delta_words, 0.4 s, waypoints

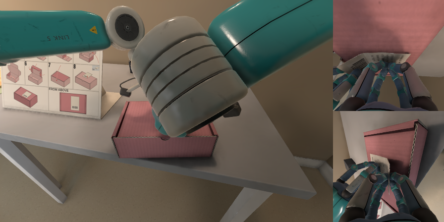R 17 205 246, 1 74 67, -70 48 -53, 1, tips 0 -7 123, 7 0 124, 0 7 124, -7 0 122. L 22 216 310, 50 87 2, -63 34 70, 2, tips 0 7 122, 8 0 122, 0 -9 123, -9 0 123. Base. Head 0 36. Camera 1108, 0 59 81, 100 0 0

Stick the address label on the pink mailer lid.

R right 0 tipaway 0 close 1t500500500m500500500 L left 1 down 8 near 1 tipaway 0 open 3t500504502i502500501m500501500r501500500 B500500500 E500500
